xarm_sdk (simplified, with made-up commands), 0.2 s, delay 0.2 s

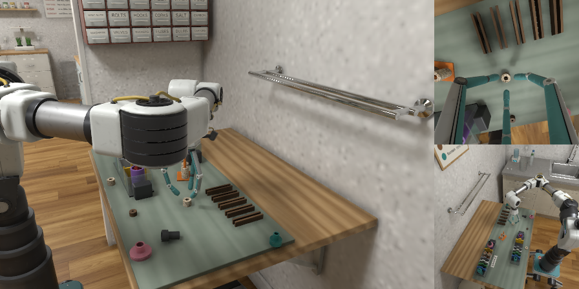R 479 -179 842, 0 0 -100, -70 -71 0, 40, tips 0 -26 199, 23 13 200, -23 13 199. Base. Camera 185 -972 1332, 41 83 -38, 90 -44 0
arm.set_servo_cartesian([478.9, -178.6, 842.1, 179.9, 0.1, -44.7])
arm.set_gripper_position(194)
arm.move_thumb(0.0, -26.5, 199.4)
arm.move_index(22.7, 13.3, 199.6)
arm.move_middle(-23.0, 12.9, 199.4)
base.move(0.0, 0.0, 0.0)

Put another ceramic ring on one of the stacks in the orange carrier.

arm.set_servo_cartesian([478.5, -177.1, 816.1, 180.0, 0.1, -44.6])
arm.set_gripper_position(195)
arm.move_thumb(0.0, -26.0, 199.6)
arm.move_index(23.0, 13.4, 199.6)
arm.move_middle(-23.3, 13.0, 199.4)
base.move(-0.1, 0.2, 0.0)
